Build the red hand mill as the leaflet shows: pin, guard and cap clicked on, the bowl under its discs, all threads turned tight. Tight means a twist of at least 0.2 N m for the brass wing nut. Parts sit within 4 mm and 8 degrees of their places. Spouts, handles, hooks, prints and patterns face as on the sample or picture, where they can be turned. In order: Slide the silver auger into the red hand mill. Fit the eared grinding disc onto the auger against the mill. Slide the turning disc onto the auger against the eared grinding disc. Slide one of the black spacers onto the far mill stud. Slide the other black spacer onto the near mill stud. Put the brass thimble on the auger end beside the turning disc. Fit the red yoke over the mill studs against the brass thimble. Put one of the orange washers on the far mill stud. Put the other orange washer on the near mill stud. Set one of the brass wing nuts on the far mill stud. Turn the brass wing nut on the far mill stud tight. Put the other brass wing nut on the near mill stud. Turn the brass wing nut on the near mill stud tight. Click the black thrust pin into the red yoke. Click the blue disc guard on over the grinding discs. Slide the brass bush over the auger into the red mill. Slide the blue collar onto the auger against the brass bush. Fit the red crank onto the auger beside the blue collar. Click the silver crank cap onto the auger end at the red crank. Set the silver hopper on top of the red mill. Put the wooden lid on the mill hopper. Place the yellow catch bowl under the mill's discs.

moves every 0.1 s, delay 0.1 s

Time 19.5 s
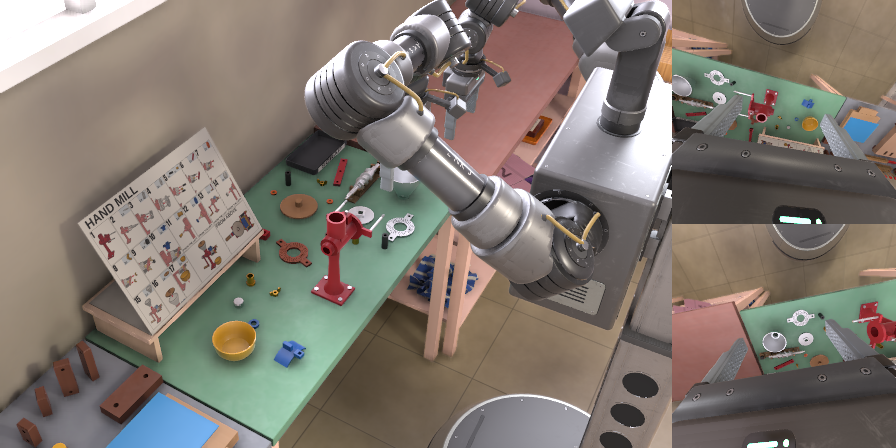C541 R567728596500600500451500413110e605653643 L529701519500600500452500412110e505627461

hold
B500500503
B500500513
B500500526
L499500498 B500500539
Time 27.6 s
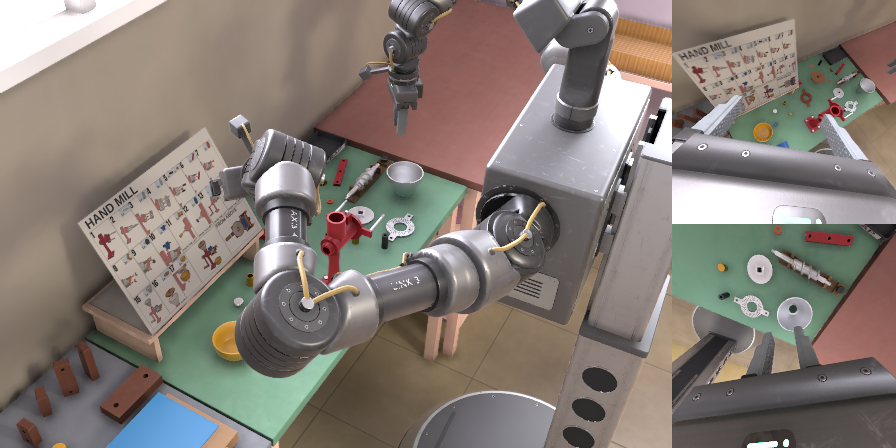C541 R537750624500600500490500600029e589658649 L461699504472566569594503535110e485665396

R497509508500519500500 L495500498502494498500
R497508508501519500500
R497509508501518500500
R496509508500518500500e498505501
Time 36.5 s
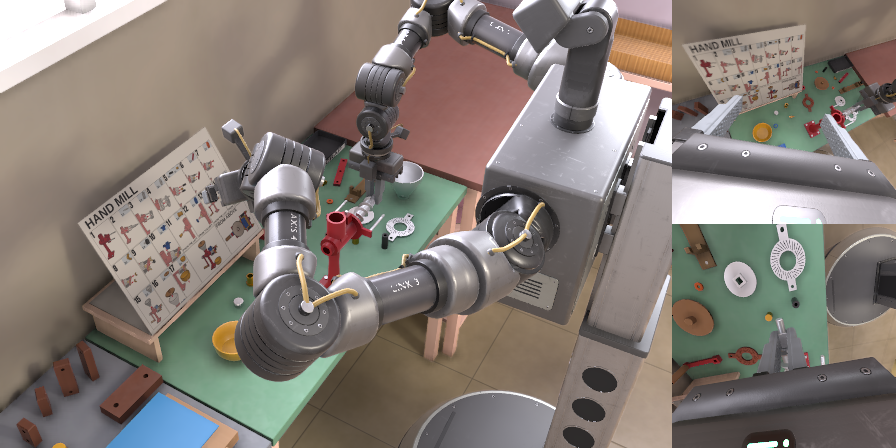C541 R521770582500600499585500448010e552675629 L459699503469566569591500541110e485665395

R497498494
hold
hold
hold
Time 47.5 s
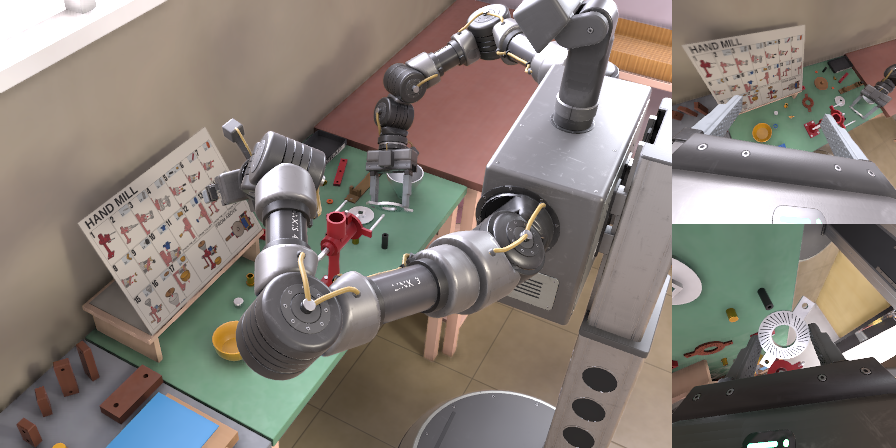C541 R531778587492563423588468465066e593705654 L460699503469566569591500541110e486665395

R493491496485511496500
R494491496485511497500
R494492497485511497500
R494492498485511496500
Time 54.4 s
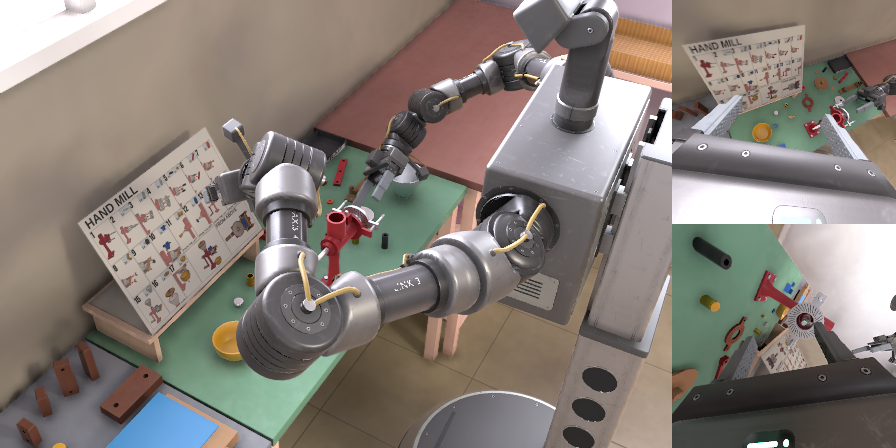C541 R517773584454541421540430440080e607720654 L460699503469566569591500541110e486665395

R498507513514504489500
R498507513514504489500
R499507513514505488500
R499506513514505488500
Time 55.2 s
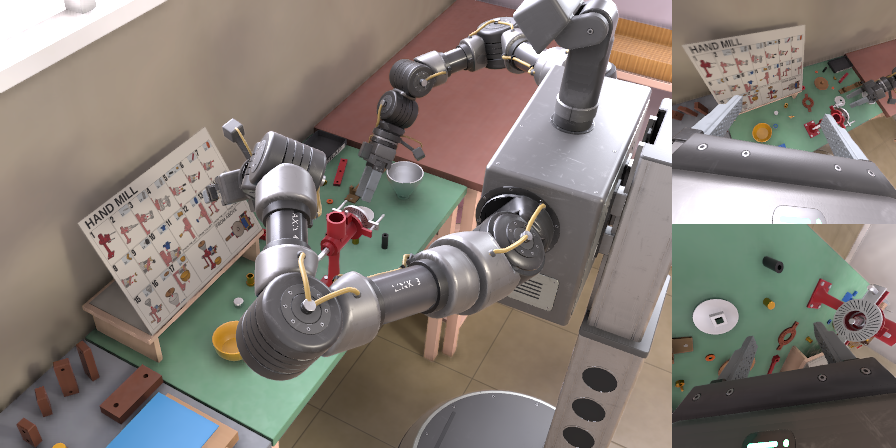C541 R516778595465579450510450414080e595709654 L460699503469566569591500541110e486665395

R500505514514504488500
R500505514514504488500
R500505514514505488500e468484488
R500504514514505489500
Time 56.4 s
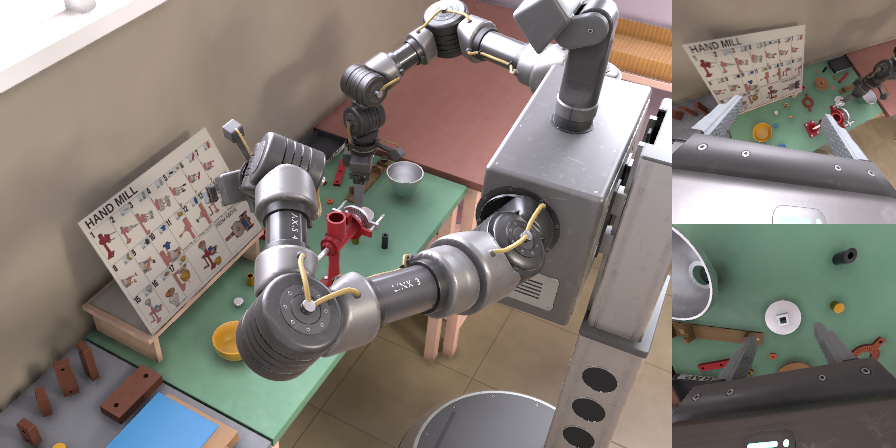C541 R516788610500600500483500401080e562694640 L460699503469566569591500541110e486665395

hold
R500500500
hold
hold
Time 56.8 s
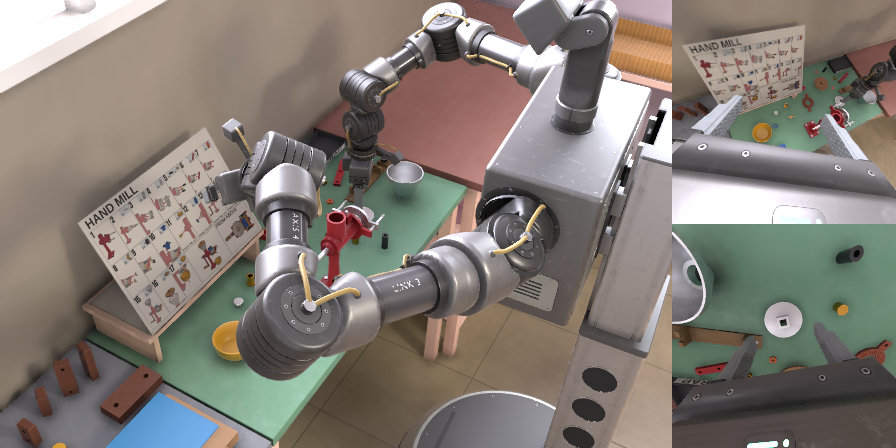C541 R516790610500600500483500401080e562696639 L460698503469566569591500541110e486665395

hold
R501509500500501500460
R501518500501502500460
R501523500501502500460
R500522500500501500472
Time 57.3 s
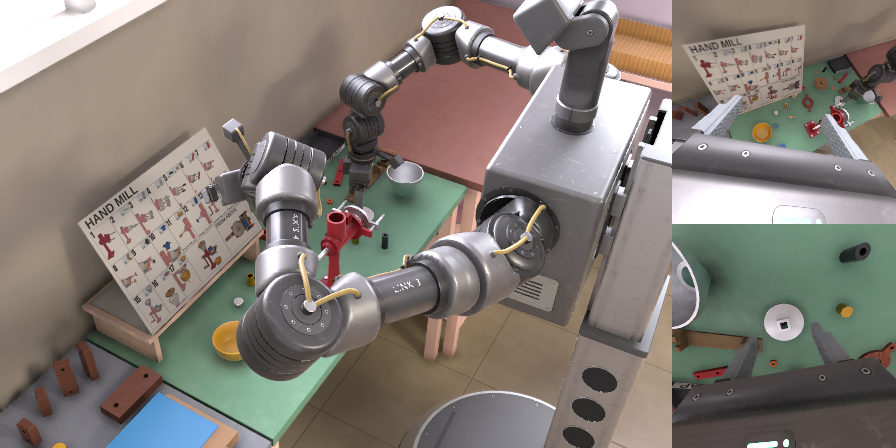C541 R516794610500600500481500402066e562698639 L460698503469566569591500541110e486665395

R501519500
R500513500
R500507500
hold
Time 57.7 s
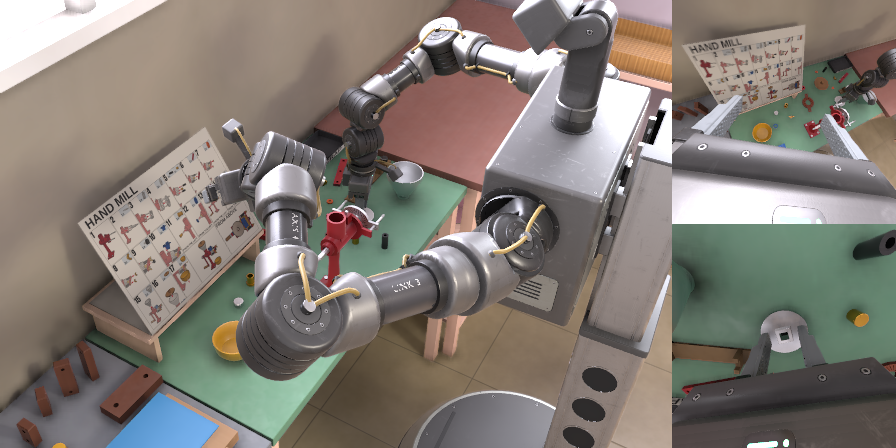C541 R516802610500600500481500402038e561704638 L460699503469566569591500541110e486665395

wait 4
R500500500500500500471
hold
hold
hold
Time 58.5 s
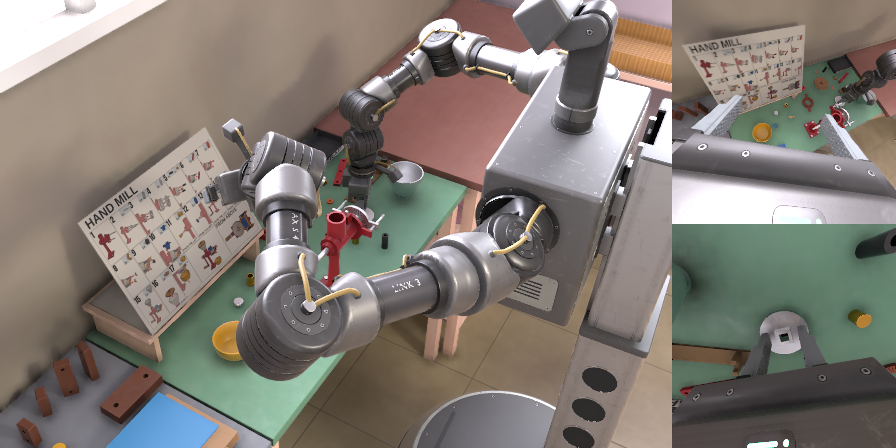C541 R516803610500600500481500402037e561704637 L460699503469566569591500541110e486665395

hold
hold
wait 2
R500489500
R500477500
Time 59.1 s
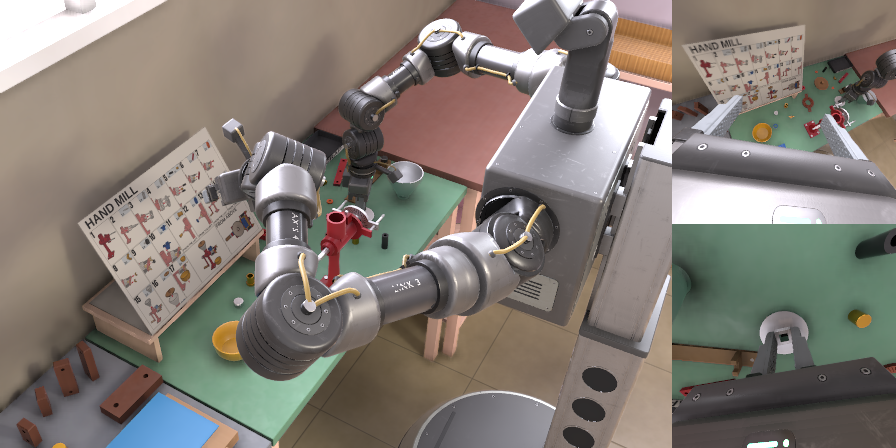C541 R516803610500600500481500402021e561704637 L460699503469566569591500541110e486665395

R499467498498500501500e505478507
R499464495495500501500e507478508
R498469493492500502500e511483510
R497477492489501502500
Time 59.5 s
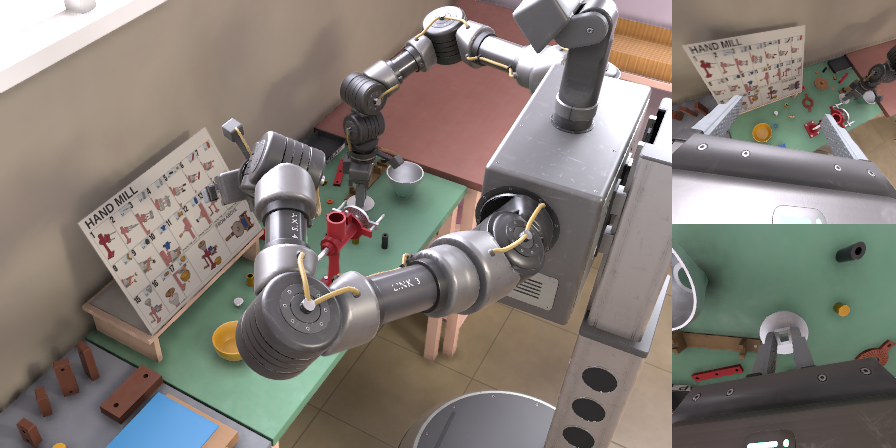C541 R516791609499600497481497402021e563697640 L460698503469565569591500541110e486665395

R496483488486501503500
R494485486483501504500
R494485485482500504500
R494484485481500504500
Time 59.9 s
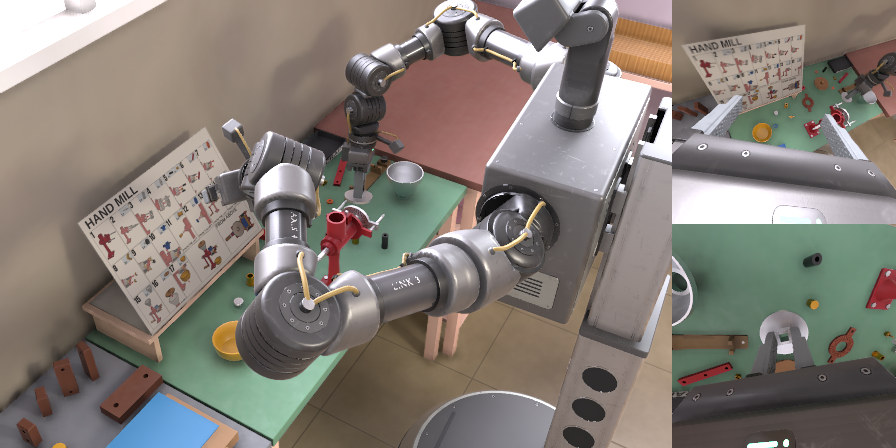C541 R514783604495597477480477405021e570695645 L460699503469566569591500541110e486665395

R493483485481501504500
R494484486482501504500
R495486487484500504500
R496488489486500504500
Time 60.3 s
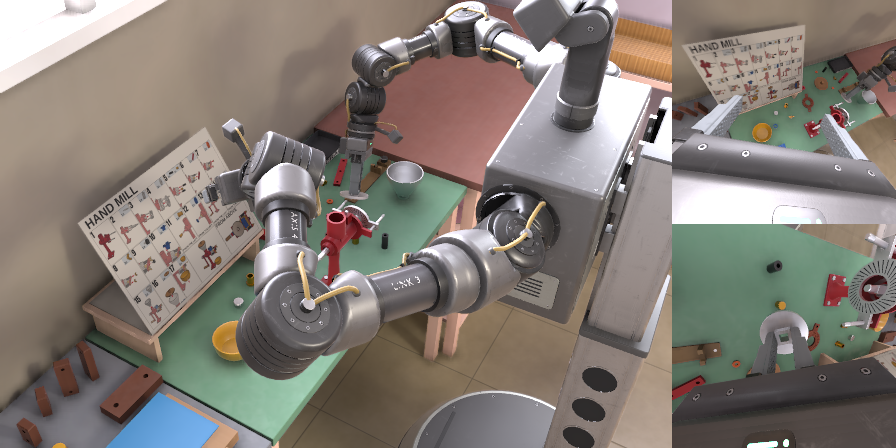C541 R511776598489587452482451415021e576698648 L460699503469566569591500541110e486665395

R497491492490501503500
R498493495493501502500
hold
hold
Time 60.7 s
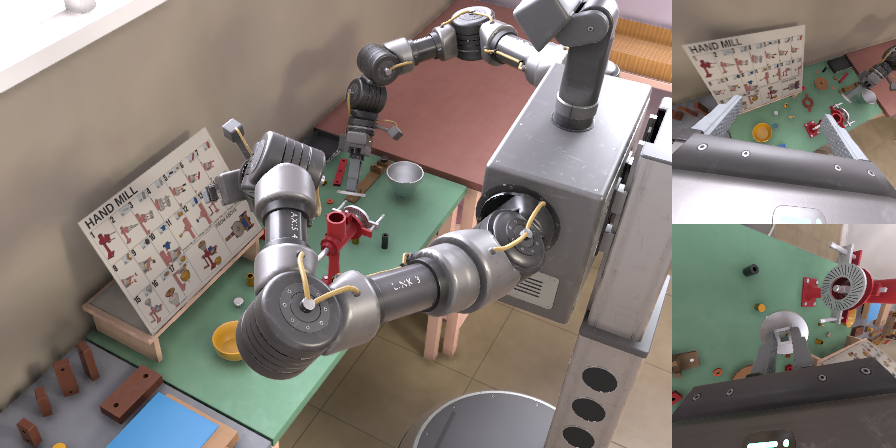C541 R509772594485577439484437424021e580702650 L460699503469566569591500541110e486665395

hold
B500500495
B500500482
R501499501499500500500 B500500463
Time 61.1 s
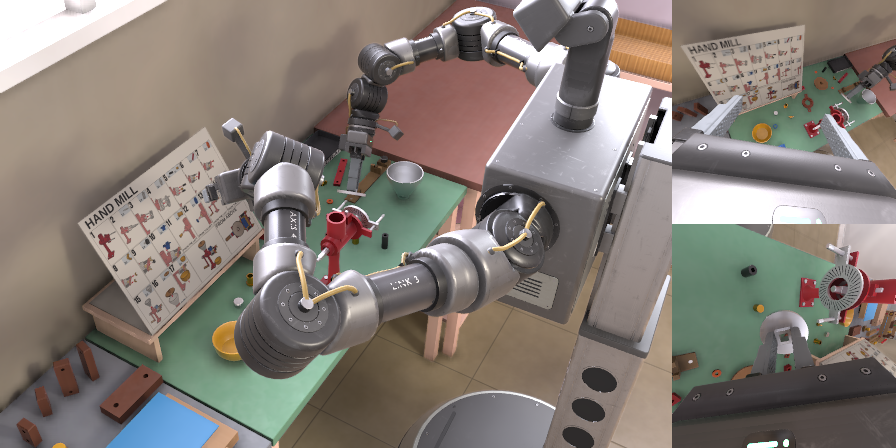C541 R510772595484577439483437424021e580702650 L460699504470565569591500540110e485665396

L501500503 B500500448
B500500440
B500500440
B500500447
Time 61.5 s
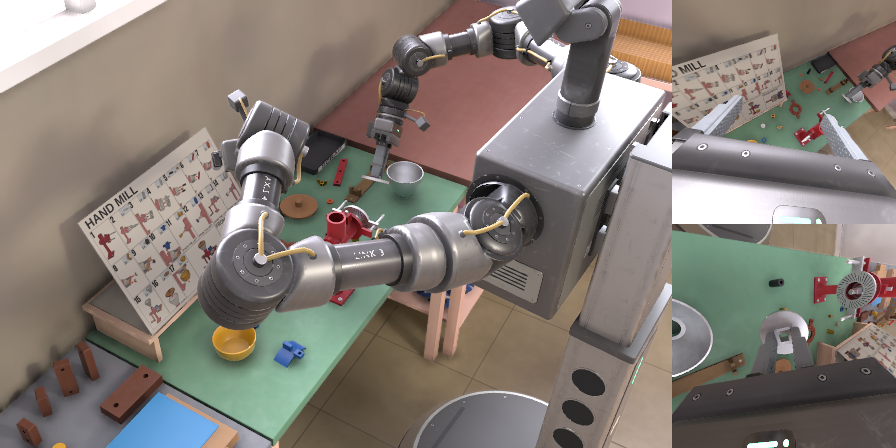C541 R527772609475577441471436429021e602702652 L462699528481566573597500526110e472665414

B500500461
B500500480
L499499498
L499500497
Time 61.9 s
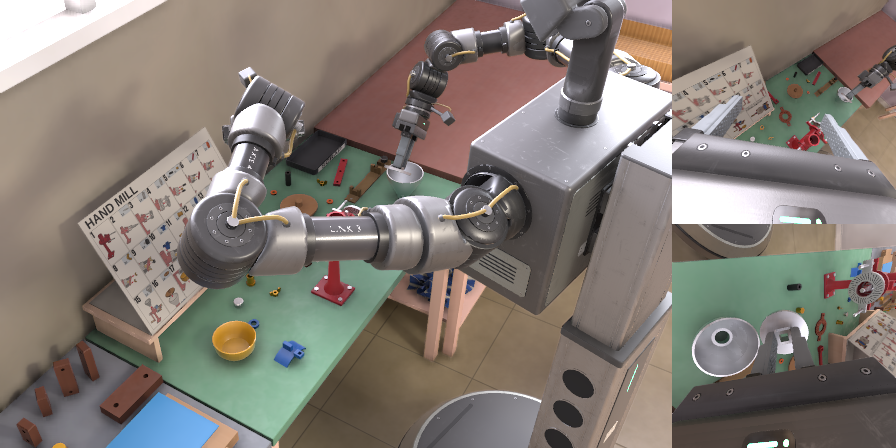C541 R538772616469577444464436432021e620702651 L466699542488566574599500516110e462664431

R499499499
hold
hold
hold
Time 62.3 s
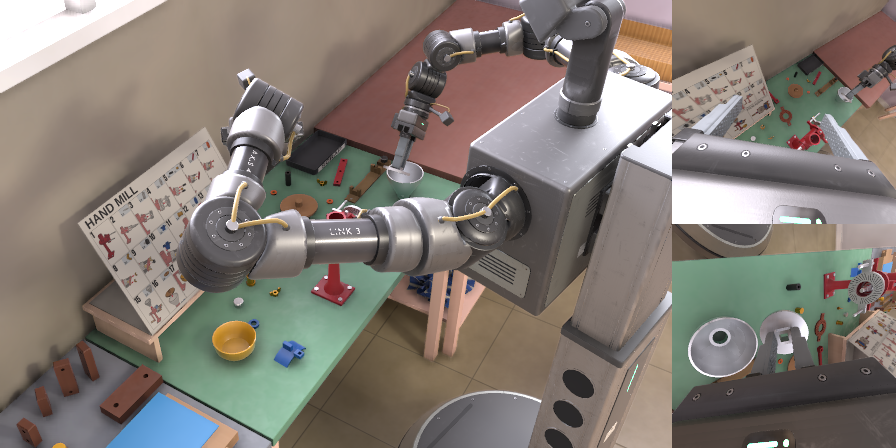C541 R537772616469577444465436432021e620702651 L466699541488566575599500516110e463665430

hold
R500499499
R497499494497500502500
R494498488493500504500
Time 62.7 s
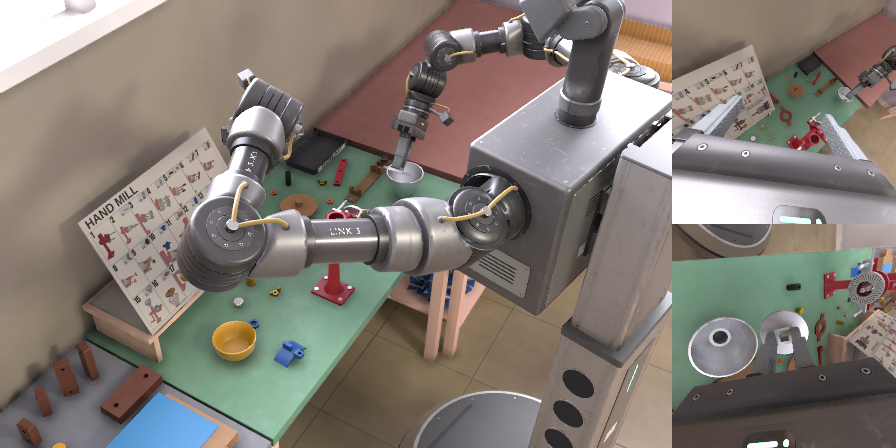C541 R537772615469577444465436432021e620702651 L465699541488566575599500516110e463665430

R492498482489501506500
R490498477487501507500
R488497474485501508500
R487497472484501509500
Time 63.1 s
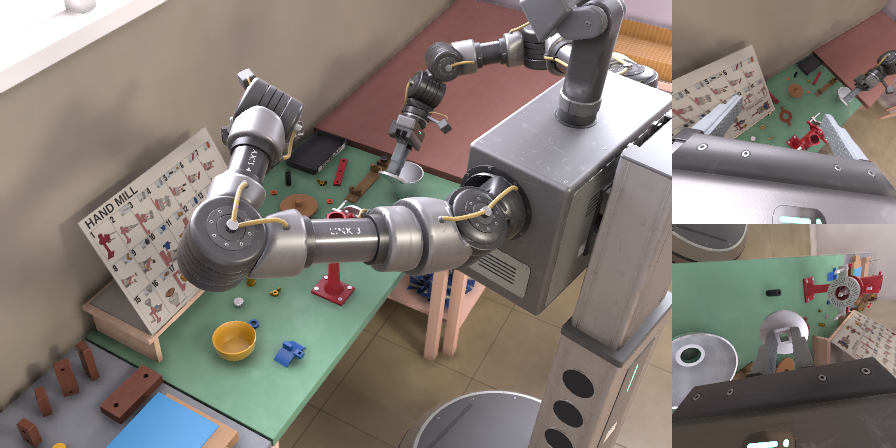C541 R532771606461561431472421446021e621711649 L466699541488566575599500516110e463665430

R487497472484501509500
R487497472483501509500
R487496473483501509500
R487496473484501509500
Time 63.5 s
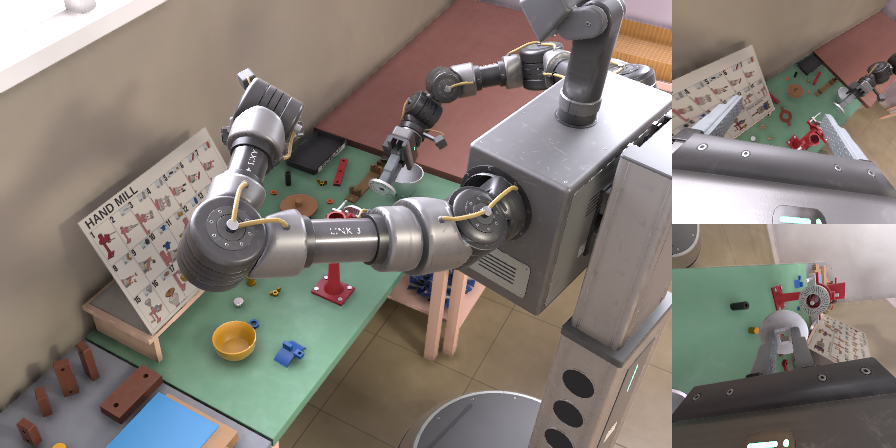C541 R526770594453537420482407468021e621724645 L466699541488566575599500516110e463665430

R487496474484501509500
R488497474484501509500e496528485
R489497476485501508500
R490497478488501507500
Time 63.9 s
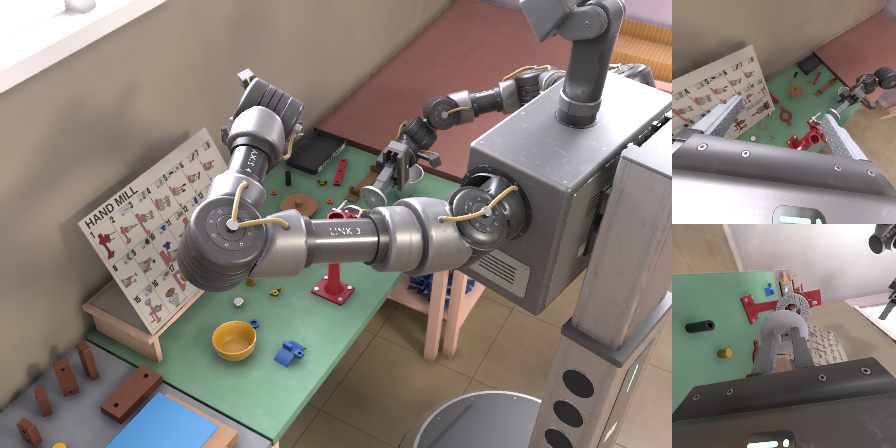C541 R521769583449512415494401490021e619736639 L466699541488566575599500516110e463665430

R488497477491501505500
R486497475494500503500
R488498479497500502500
R492499485498500501500
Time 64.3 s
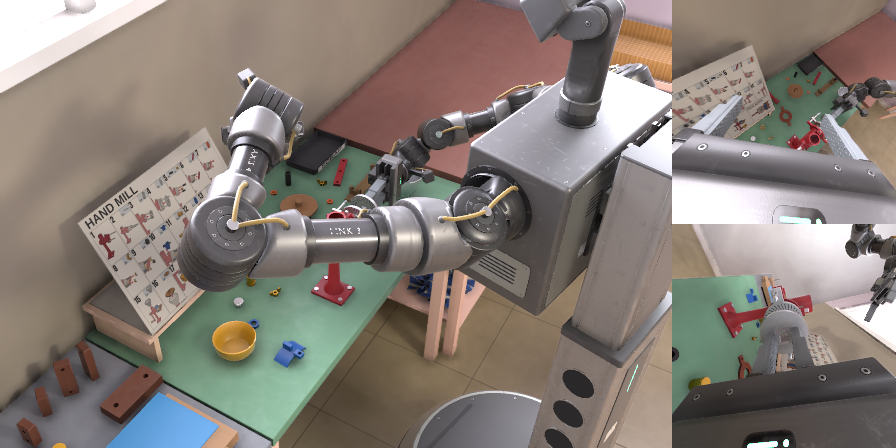C541 R516768574449501414499400499021e616742634 L466699541488566575599500516110e463665430

R496499492
hold
hold
hold
hold
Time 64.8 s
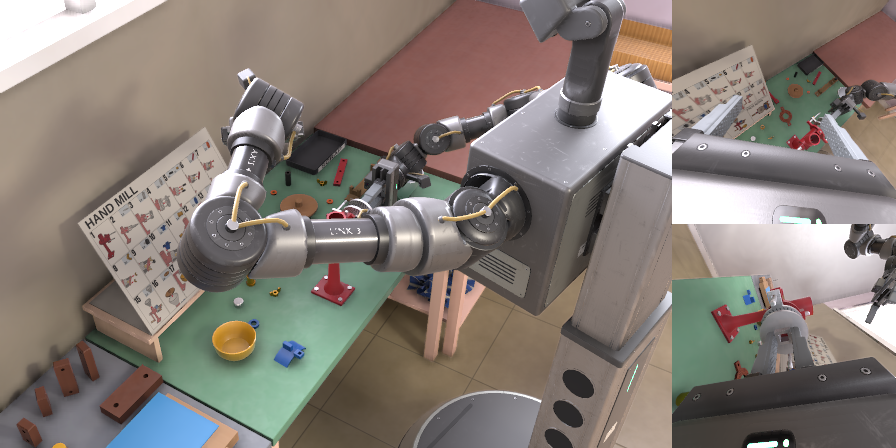C541 R515768571448500414500400500021e614744632 L466699541488566575599500516110e463665430

R500500499
R499501498500501500500
R498501496
R497500495
R497499495
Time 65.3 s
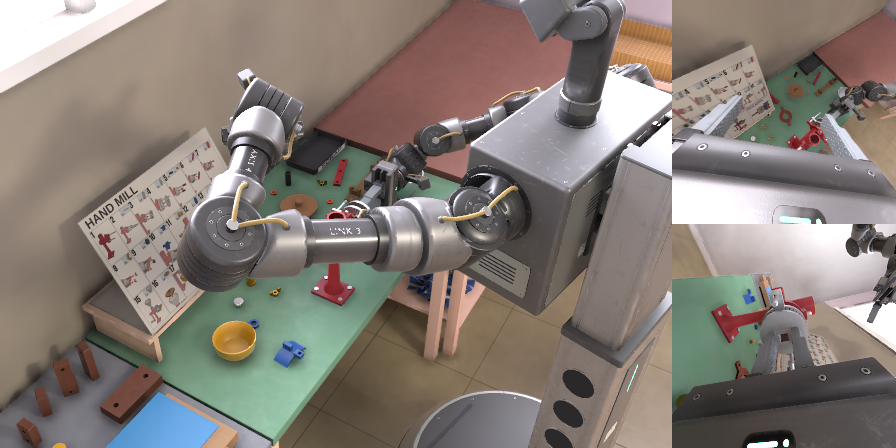C541 R514769570448500415500400500021e614745631 L466699541488566575599500516110e463665430

R498499496
R498499496
R498499495
R497499495
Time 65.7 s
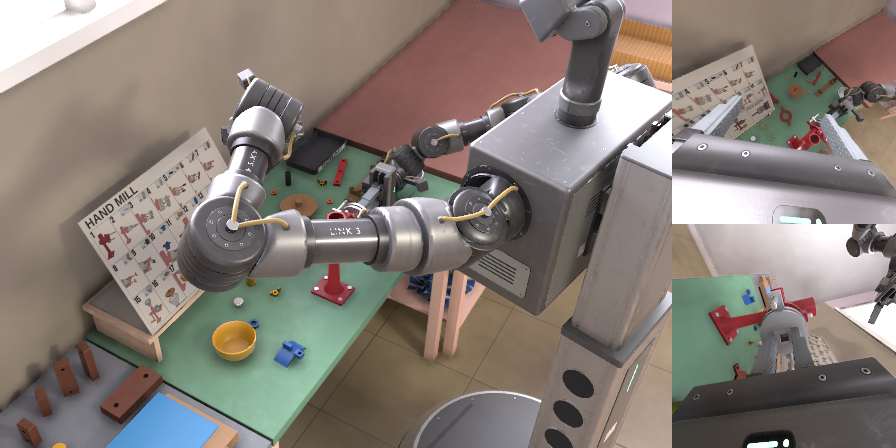C541 R513769568448500415500400500021e613745630 L466699541488566575599500516110e463665430

R497499495
R497499496
R498499495
R498499495
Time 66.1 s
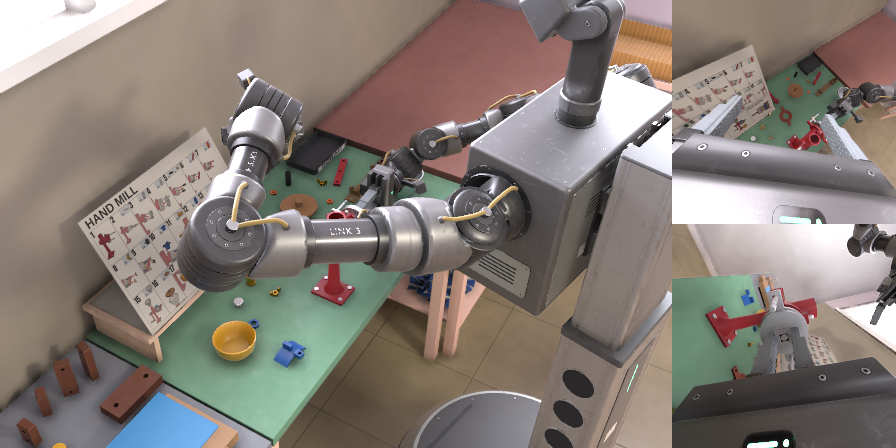C541 R511769566448500415500400500021e611746629 L466699541488566575599500516110e463665430

R497500495
R497500495
R497499495
R497499495
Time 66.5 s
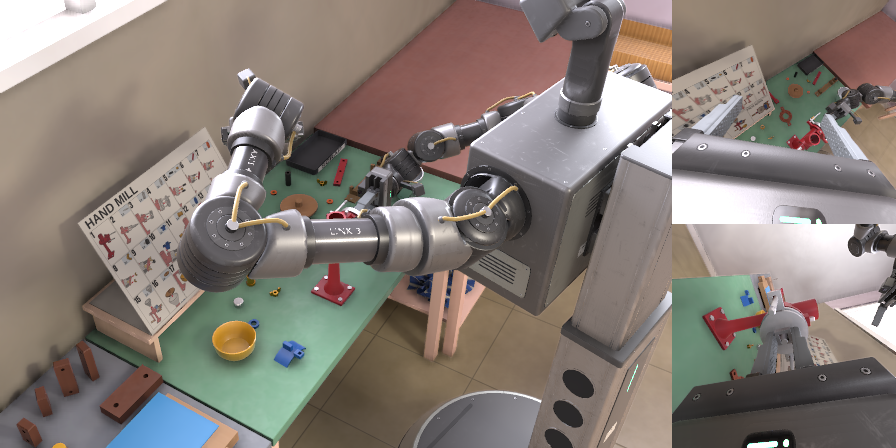C541 R510769564448500415500400500021e610746629 L466699541488566575599500516110e463665430

R498499495
R498499496
hold
R500499500
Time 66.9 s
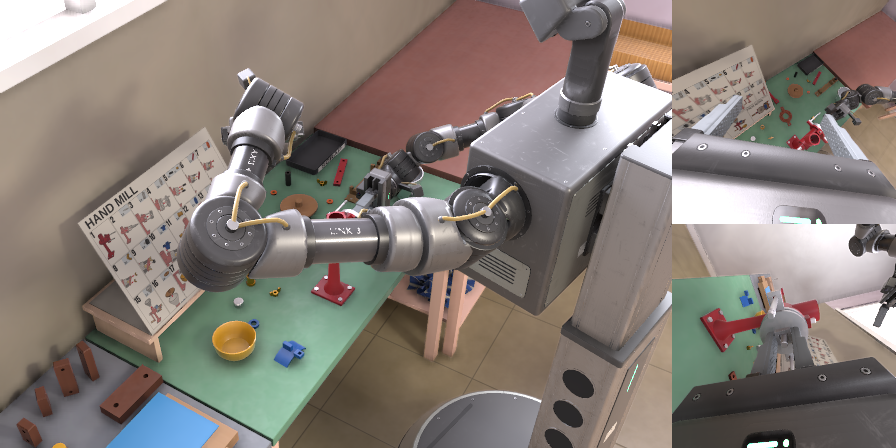C541 R509769563448500415500400500021e609747628 L466699541488566575599500516110e463665430

hold
hold
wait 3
R500500500500500500514
hold
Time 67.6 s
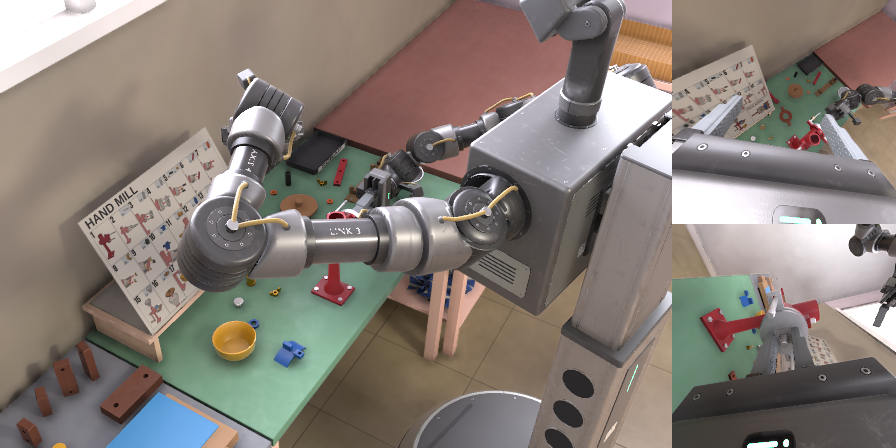C541 R509769563448500415500400500021e609747628 L466699541488566575599500516110e463665430

hold
hold
hold
hold
R506500509500500500497
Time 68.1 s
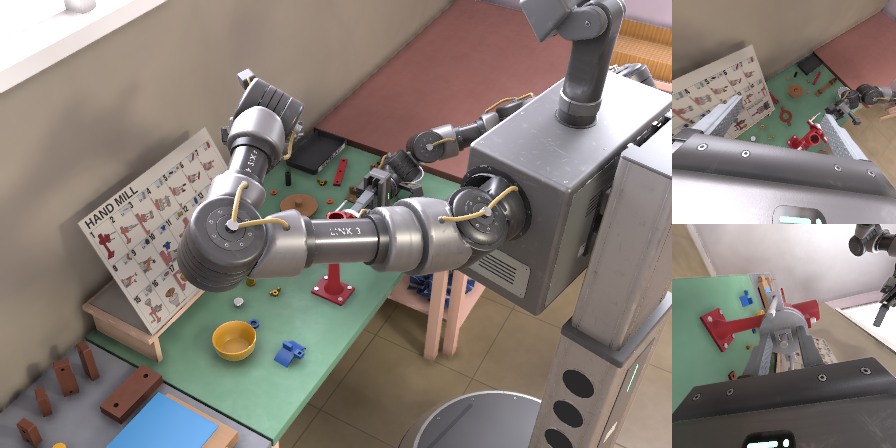C541 R509769563448500415500400500035e609747628 L466699541488566575599500516110e463665430

R512500518
R515500523502500500500
R515501522504499500500
R512502516507498501500
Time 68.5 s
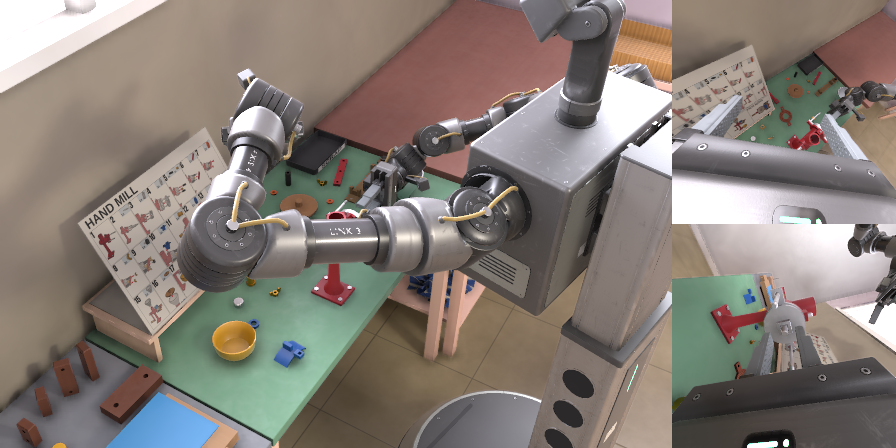C541 R514769571448502415499400498032e613745631 L466699541488566575599500516110e463665430

R509503509510498501500
R508504504513497500500
R508505502515497500500
R508506502517496500500
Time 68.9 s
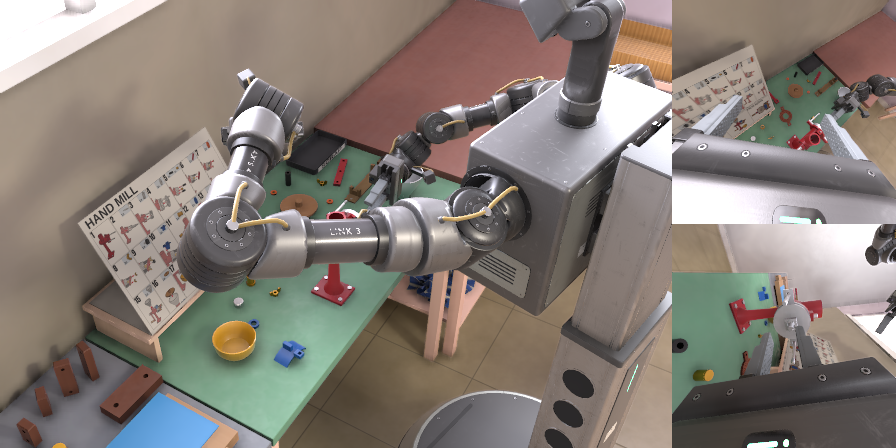C541 R518771574451515414501402482032e616739636 L466699541488566575599500516110e463665430

R508506502518496500500
R508505503518496500500
R508505503518496500500
R508505503518496501500
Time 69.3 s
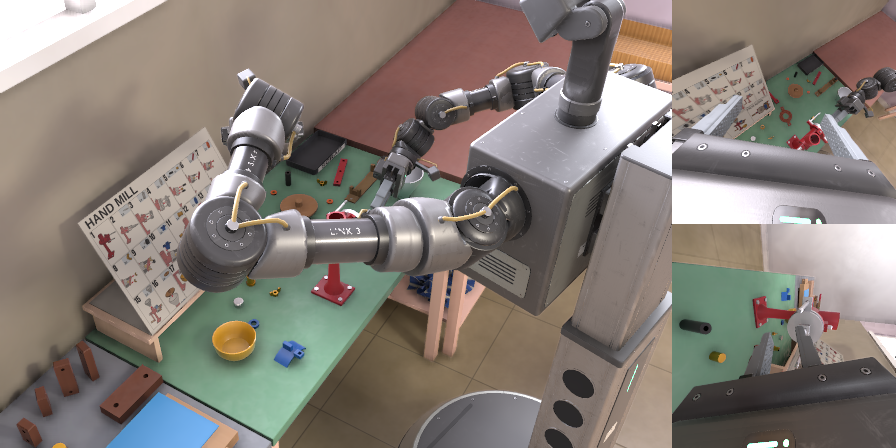C541 R522773575455537419502410457032e615731641 L466699541488566575599500516110e463665430

R508506503518496501500e494478508
R508505503518496500500
R508505503518496500500
R508505503518496500500
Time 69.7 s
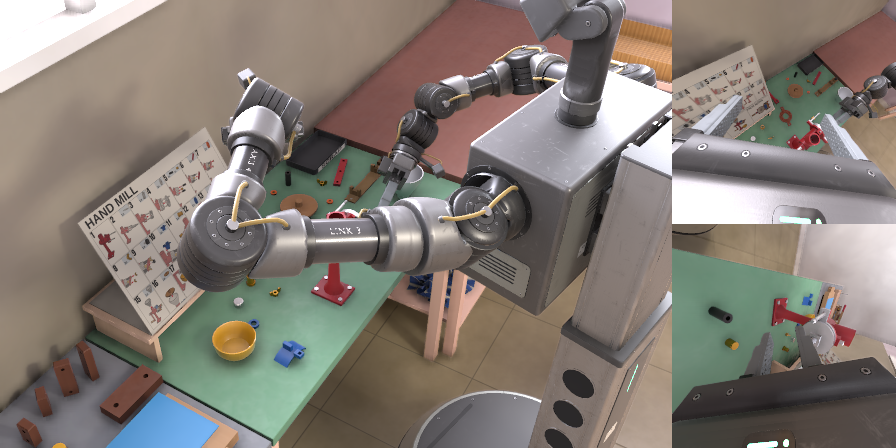C541 R525775577459557429506424435032e613722644 L466699541488566575599500516110e463665430

R508505504518496500500
R508504505518496500500
R508505505518495500500
R507504504518496500500
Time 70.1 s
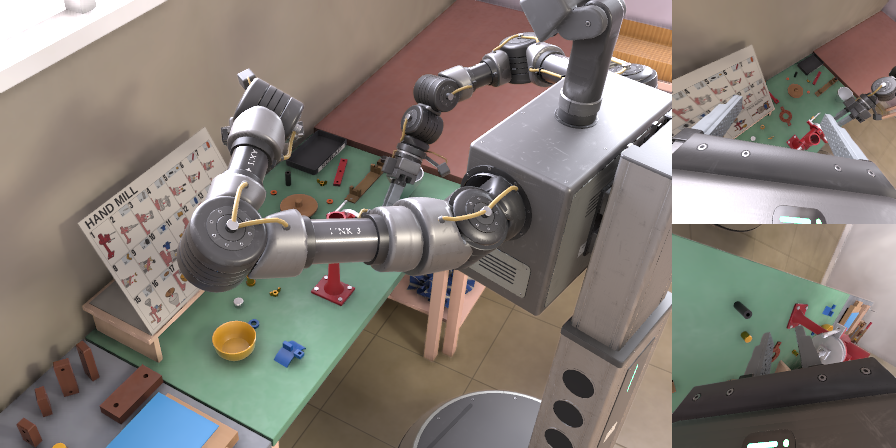C541 R529778578463574444511444418032e609715645 L466699541488566575599500516110e463665430

R508504504518496500500
R508504505517496500500
R507503505518496500500
R507503505518496500500
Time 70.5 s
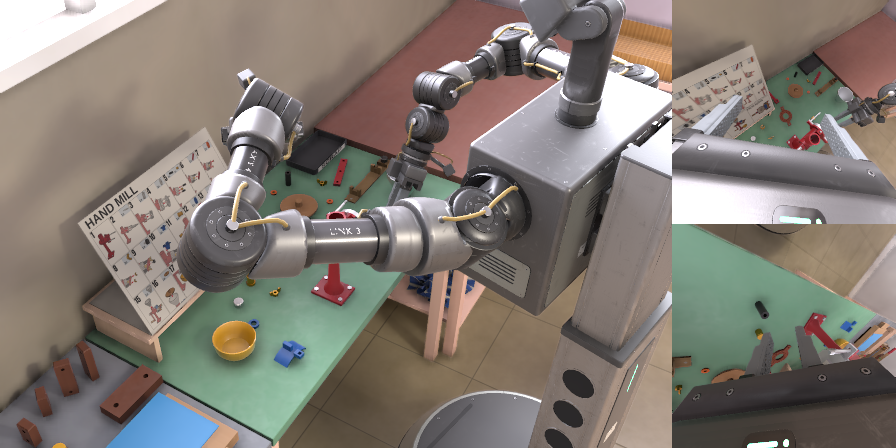C541 R532779581466586463516467407032e603709645 L466699541488566575599500516110e463665430

R507503505518496501500
R506503505516497501500e480487493
R505504504513497500500e480487492
R502509503510498500500e483498490
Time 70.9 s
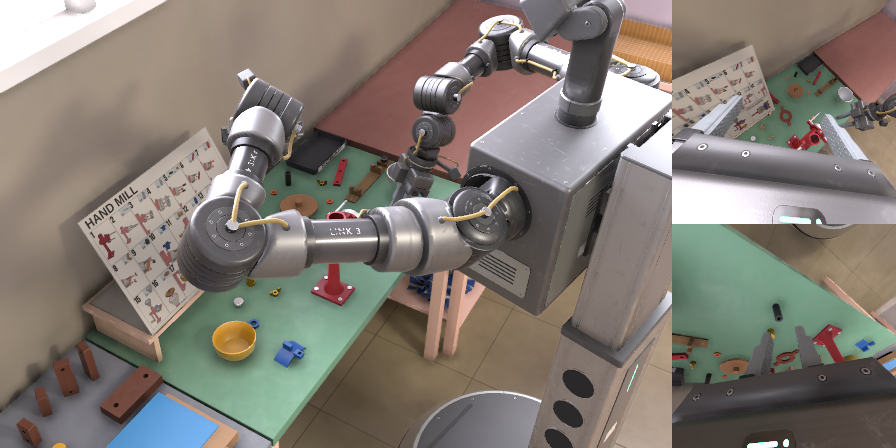C541 R534781583466593484522491403032e595703642 L466699541488566575599500516110e463665430

R498515501508498500500e486506491
R496517500
R496514499
R498508499
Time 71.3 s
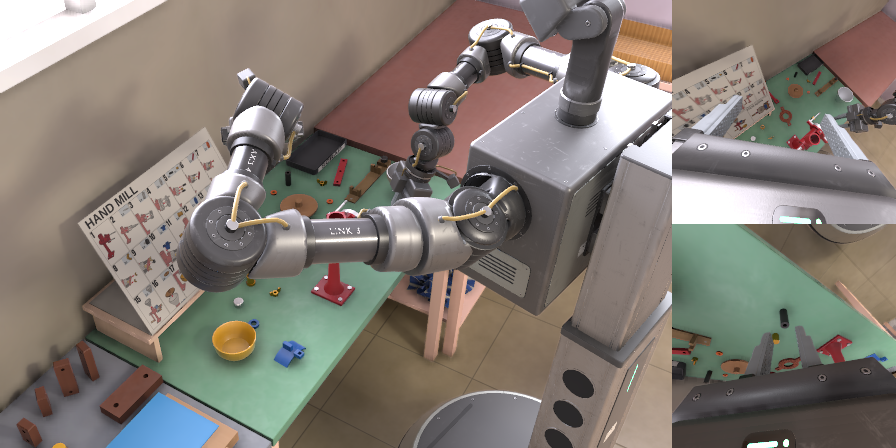C541 R533787583467594492524500403032e589706638 L465699541488566575599500516110e462665430

R499502500501500500500
R500500500
hold
hold
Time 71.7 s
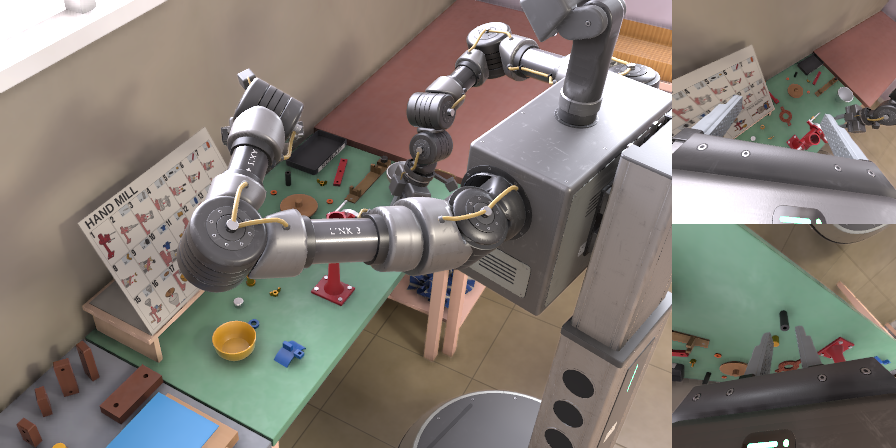C541 R533788583467594492524501403032e588706638 L466699541488566575599500516110e462665430

hold
R498509500
R495518499499500500500
R494522498
R493520498
